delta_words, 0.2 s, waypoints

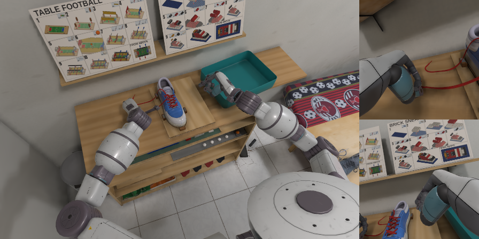R 110 834 739, -78 58 25, 0 -41 91, 0, tips 30 54 100, 26 60 154, 8 54 93. L -240 1011 702, -1 95 31, 67 23 -70, 0, tips 24 -50 134, 28 -64 136, 9 -56 78. Base. Camera 1826, 0 84 54, 100 0 0

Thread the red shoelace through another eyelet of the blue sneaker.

R right 0 tipaway 0t500501500i500500500m500501499 L right 3 down 12 away 8 tipnear 4 ccw 2 tipleft 2t502490495i502510494m500500501 B500500500
